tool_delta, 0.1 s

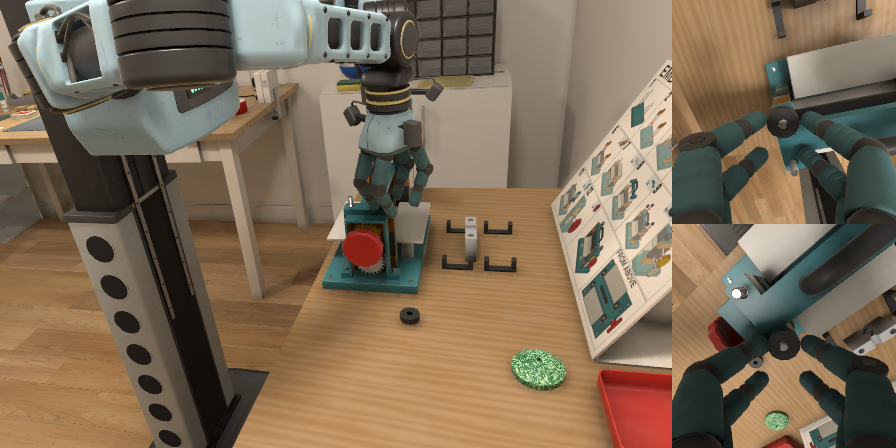R 52 314 665, 0 100 0, 79 0 62, 27, tips 18 -21 131, 19 22 132, -19 22 131, -19 -22 131. L 68 314 850, 0 100 0, -45 0 -89, 29, tips 19 22 131, 19 -23 131, -19 -22 131, -19 22 131. Base. Camera 1257, -5 46 89, 99 10 0

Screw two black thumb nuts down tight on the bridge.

R500502500500500490493t500503499i500495499m500496499r500504499 L498501500500500490496t500499500i500502500m500502500r500499500 B500500500
